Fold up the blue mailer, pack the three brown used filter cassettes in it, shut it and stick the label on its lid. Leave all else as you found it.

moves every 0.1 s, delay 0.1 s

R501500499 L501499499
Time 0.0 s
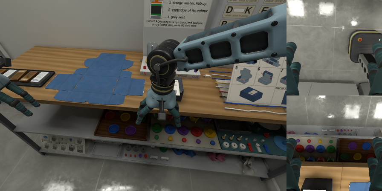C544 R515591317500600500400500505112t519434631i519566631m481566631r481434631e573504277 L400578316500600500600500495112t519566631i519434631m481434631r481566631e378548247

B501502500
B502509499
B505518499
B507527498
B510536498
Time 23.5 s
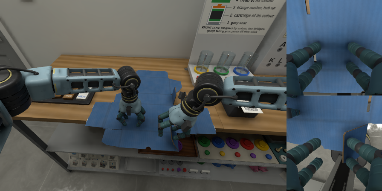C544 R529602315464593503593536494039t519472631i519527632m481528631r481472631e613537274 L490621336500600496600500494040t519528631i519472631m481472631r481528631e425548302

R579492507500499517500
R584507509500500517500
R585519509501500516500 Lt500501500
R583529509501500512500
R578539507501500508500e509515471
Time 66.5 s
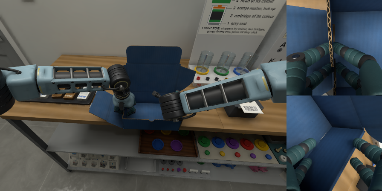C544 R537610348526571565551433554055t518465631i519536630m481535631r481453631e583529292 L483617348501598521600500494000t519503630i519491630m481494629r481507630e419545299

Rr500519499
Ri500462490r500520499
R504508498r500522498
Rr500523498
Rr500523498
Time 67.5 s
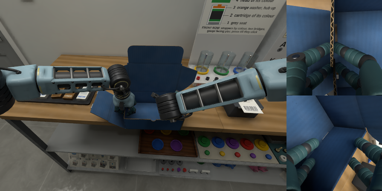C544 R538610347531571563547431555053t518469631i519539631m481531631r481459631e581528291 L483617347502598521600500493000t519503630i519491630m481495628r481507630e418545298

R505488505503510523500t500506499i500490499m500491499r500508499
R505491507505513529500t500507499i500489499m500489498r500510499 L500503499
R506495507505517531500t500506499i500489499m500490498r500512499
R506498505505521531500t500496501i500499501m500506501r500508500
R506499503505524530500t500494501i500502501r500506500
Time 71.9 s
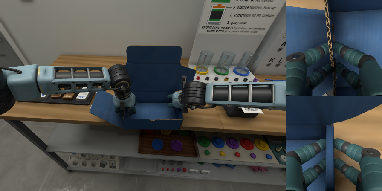C544 R542614357500580560600500500004t518485629i519505629m481505629r481485628e601541285 L484617347501598521600500494000t520503630i519491630m481495628r481507630e418545298

R498509499t500507498i500491496m500491496
R498510499m500492496r500504499
R498512499i500489495m500491496
Rt500506498r500503500
Ri500490495r500503499
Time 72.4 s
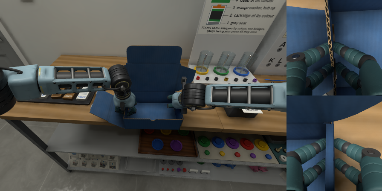C544 R542615357500580560600500500004t518485630i519506629m481506629r481485628e601542286 L484617347501598521600500494000t520503630i519491630m481495628r481507630e418545299

hold
Rm500492496
Li499535475m499527481r499469478
hold
R498507499i500491496r500503499
R498509499
R498510499
R498511499
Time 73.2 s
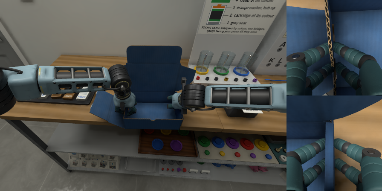C544 R542616357500580560600500500004t519485629i519506629m481506628r481484628e601543286 L484617347501598521600500494000t520503630i519491630m481494628r481507630e418545299

R498510499
R498511499
hold
hold
hold
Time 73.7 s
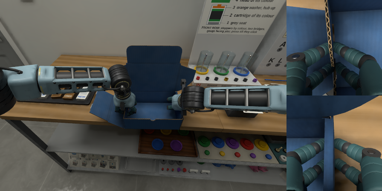C544 R542617357500580560600500500004t519485629i519506629m481506628r481484628e601543286 L484617347501598521600500494000t520503630i519491630m481494628r481507630e418545299

R499507499500500500500
R499508499501500500500
R499509499502500500500
R499509499503500499500
R499510499
R499510499503500500500
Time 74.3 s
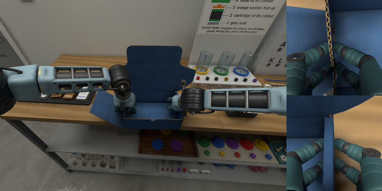C544 R542618357500578562600500500004t519485629i519506629m481506628r481484628e601544286 L484617347501598522600500494000t520503630i519491630m481494628r481507630e418545299

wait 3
R500510499
hold
hold
R500511498503500499500
hold
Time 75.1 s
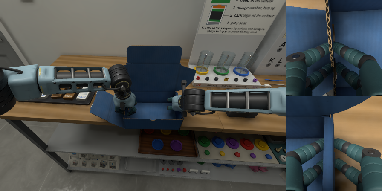C544 R542618357499578563600501500004t519485629i519506629m481506628r481484628e602544286 L484617347501598522600500494000t520503630i519491630m481494628r481507630e419545299

R499512498504500499500
R499513498
R500513498505501499500
R500514498505501499500
hold
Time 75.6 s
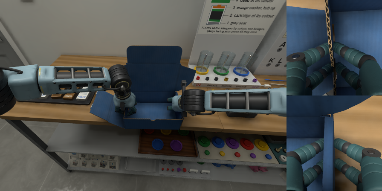C544 R542618357499577563600501500005t519485630i519506629m481506628r481484628e602544286 L484617347501598522600500494000t520503630i519491630m481494628r481507630e418545299

Li499535475m499527482r499469479
hold
hold
R500514498506501499500t500505498i500492496m500493497r500501500
R500514498507501499500t500504499i500493497m500494498r500500501
R500514498508501499500m500495498r500499500
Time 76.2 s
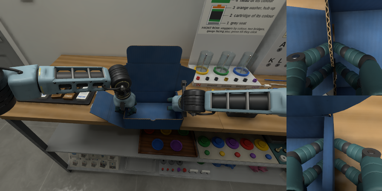C544 R542618357499577563600501500005t519485630i519506629m481506628r481484628e602544286 L484617347501598521600500494000t520503630i519491630m481494628r481507630e419545299

Rt500504499i500494497r500499500
R499514499508501498500i500494498m500496499
R499514499508501498500t500504499
R499514499509501498500i500495498
hold
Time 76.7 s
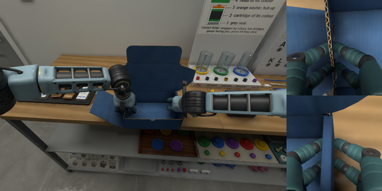C544 R542618357497576565600502501005t519484630i519506629m481506629r481483629e602545286 L484617347501598522600500494000t520503630i519491630m481494628r481507630e418545299

R499514499509502497500
hold
hold
hold
hold
R499515498506503496500t500505498i500493497m500495498r500502500
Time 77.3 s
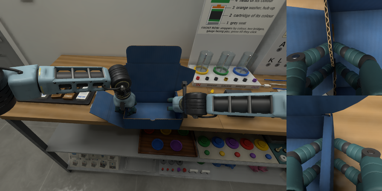C544 R542618357497575566600502503006t519484630i519506629m481505629r481482629e603545285 L484617348501598521600500494000t520503630i519491630m481494628r481507630e418545299

R498514498505504495500t500506498i500492496m500494497r500503499
R498514499504504494500
R498513499504504493500
R498512499504503493500
R498512499504503492500
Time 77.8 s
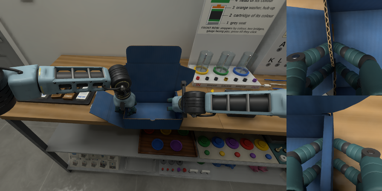C544 R541618357499576565600499503005t519484630i519505629m481505628r481482629e602545286 L483617347501598521600500494000t520503630i519491630m481494628r481507630e418545299

R497512499503503492500
R497511499503504491500
R497511499503504491500
R497511500503504491500
R498511500504504493500
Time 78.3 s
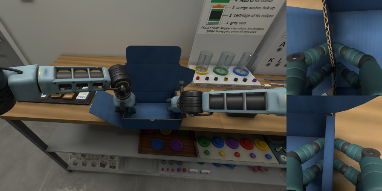C544 R541618357503577564600493504005t519484630i519505629m481503627r481481629e600544287 L483617347501598521600500494000t520503630i519491630m481494628r481507630e418545299

R498512500506504494500e487506509
R498513500508504495500e489507508
R497514500508504495500e487507509
Re487509509
R498515500507505495500
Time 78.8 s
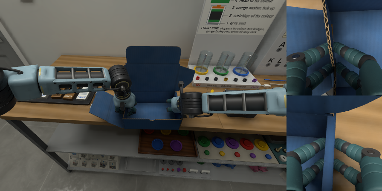C544 R541618357502576566600492505005t519484630i519505629m481502627r481480629e600543287 L483618348501598521600500494000t520503630i519491630m481494628r481507630e418546299

hold
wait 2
R497511499506506496500t500503499i500496498m500499499r500503499 L498501500t500488493i499520489m499515492r499483491
R496507499504506498500t500501500i500501500m500499500r500499500 L498500500t500499500i500499500m500499500r500499500
R495503499502507500500t500498500i500502500m500502500r500498500 L498498500t500502500i500498500m500498500r500502500
R496497500501507501500t500496500i500504500m500504500r500496500 L499496500t500504500i500496500m500496500r500504500
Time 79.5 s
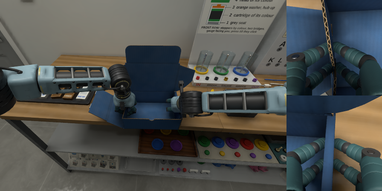C544 R541617356502576565600494504006t519483630i519506629m481503627r481480629e599543287 L483617347501598521600500494000t520504630i519490631m481493629r481508630e418545299

R496487499499506502500t500489500i500517501m500519502r500489501 L499491499t499513500i500491500m500490501r500511500
R496474497497504503500t499482500i500524502m500526503r500483502 L499483498t499525500i500476499m500474501r500523500
R497456494495502503500t499486500i500521502m500523503r500487502 L499465495t499526501i500477500m500474501r500523500
R496444491493501503500t499495501i500513501r500495501 L496448492500500499500i500485500m500483501r500517500
R487444490491500502500t500501500i500507500m500507500r500502500 L485435487500501495500i500495500
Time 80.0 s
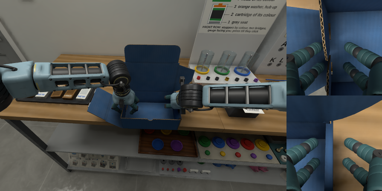C544 R540611355503579561600497498044t519466631i519526631m481525630r481465631e600540285 L483612346501598521600500494041t519527631i519470631m481472631r481527631e417543297

R474453489489499502500t500502500m500504500e485476503 L470433481500502489500t500503500i500499500
R459473489489499501500e471483513 L452439474500503481500m500499500
R450493489489499501500e462492520 L436450470500504474500
R456518491491500500500 L424468476500505470500
R469537495493500501500 L417486487500505468500
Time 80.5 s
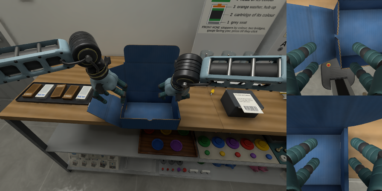C544 R530596351501587549600500499050t518467631i519533631m481532631r481467631e594532287 L471588339518596522598483491054t519535631i519465631m481465631r481535631e398538283

R484550498495500501500 L415506502500505468500
R494553500497500501500 L418522514500505470500
R498546500 L430537520500504475500
R500536500499500500500 L447548521501502480500
R500526499 L472556518501501487500
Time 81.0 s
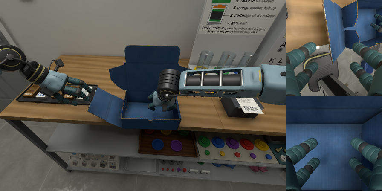C544 R522613350501590543600500499050t518467631i519533631m481532631r481467631e586540293 L441589339558579518581444484054t519535631i519465631m481465631r481535631e381550258

R501519499 L495559514
R501513498 L519551510
L537538506501500501500e509505522
L550519506503500502500
Rm500501501 L557501507505499502500
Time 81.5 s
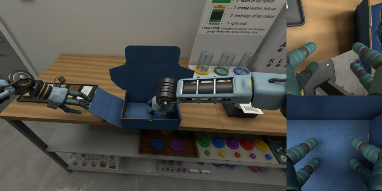C544 R522619350500591543600500499050t518467631i519533631m481533630r481467630e586543294 L439610345567571518574435483054t519535631i519465631m481465631r481535631e383555263

Rr500500501 L560485507507499502500
L559475506508499501500
L560471505508500499500
Rr500499501 L560473504508501497500
Rm500501502r500499502 L562480503508501498500e518491525
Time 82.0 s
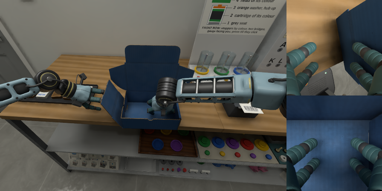C544 R521619350501591542600500499050t518467631i519533631m481533630r481467630e585543294 L461606349566571525575438478054t519535631i519465631m481465631r481535631e386553270

L562487501508499503500e521486528
L554496498508494514500e528474532
L545504495508489524500r500507501
L532511494509484532500r500508501
Rr500497501 L520517495511481534500r500506501
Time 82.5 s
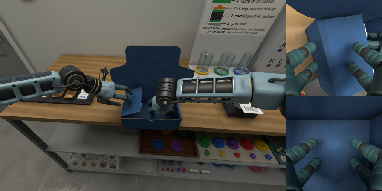C544 R522619351501591542600500499050t518467631i519533631m481533632r481468631e586543294 L483601349557575534582448475054t519535631i519465631m481465631r481532630e395546282

L509525498513481531500r500505501
L503530500515484525500r500503501
Rm500501500 L500525501512489517500
Li500502500m500502500r500499500
Rm500502500 Li500501500r500498500
